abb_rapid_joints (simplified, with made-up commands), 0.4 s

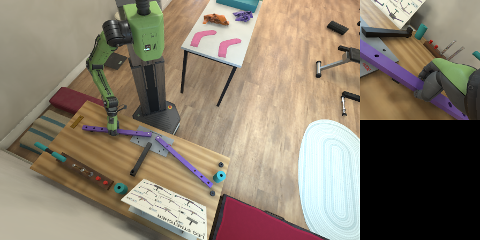R joints -29 32 112 -50 48, 335 -342 34, 3 -1 -100, 91 -41 3, 24, tips 15 28 124, 21 67 125, 4 67 125, -13 67 122. Torso joints 784. Base. Camera 939 -154 1139, -44 21 -88, 34 94 5
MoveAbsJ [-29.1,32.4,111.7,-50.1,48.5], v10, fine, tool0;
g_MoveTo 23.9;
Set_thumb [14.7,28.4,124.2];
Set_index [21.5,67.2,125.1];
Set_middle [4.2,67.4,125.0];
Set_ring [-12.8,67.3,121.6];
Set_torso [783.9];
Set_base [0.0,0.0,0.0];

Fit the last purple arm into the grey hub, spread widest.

MoveAbsJ [-28.8,31.7,110.8,-49.6,47.8], v20, fine, tool0;
g_MoveTo 9.0;
Set_thumb [15.1,61.4,110.3];
Set_index [20.5,47.4,118.1];
Set_middle [4.6,57.5,121.0];
Set_ring [-11.9,61.7,120.1];
Set_base [0.4,0.0,0.0];
